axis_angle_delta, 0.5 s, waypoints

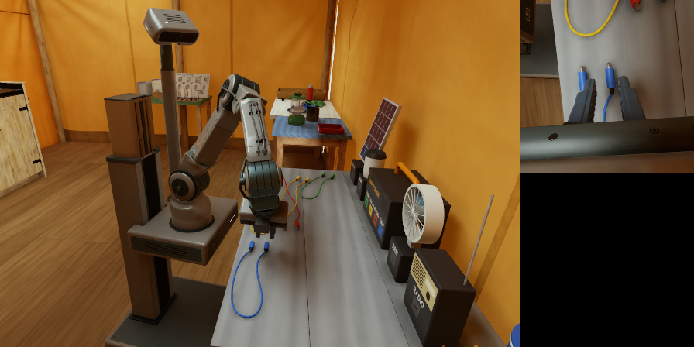R 395 -245 59, -6 47 -88, 99 12 -1, 25. Base. Camera 549 -934 511, -22 90 -37, 97 25 2

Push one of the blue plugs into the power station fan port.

position: 0.5 0.1 -0.8; rotation: -0.01 -0.02 1.00 1.9
base: 0.0 0.0 0.0
